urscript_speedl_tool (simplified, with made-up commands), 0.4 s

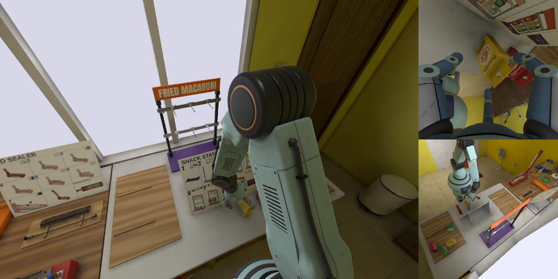R 148 676 345, 40 91 8, 85 -41 33, 100, tips 0 -58 147, 50 29 147, -50 29 147. Base. Camera 1578, 0 66 75, 100 0 0

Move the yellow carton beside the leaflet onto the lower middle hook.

speedl(in_tool([0.003, -0.012, 0.039, 0.01, -0.02, -0.01]), a=5)
rq_move(76)
set_thumb([0.000, 0.000, 0.000])
set_index([0.000, 0.000, 0.000])
set_middle([0.000, 0.000, 0.000])
set_base([0.000, 0.000, 0.000])
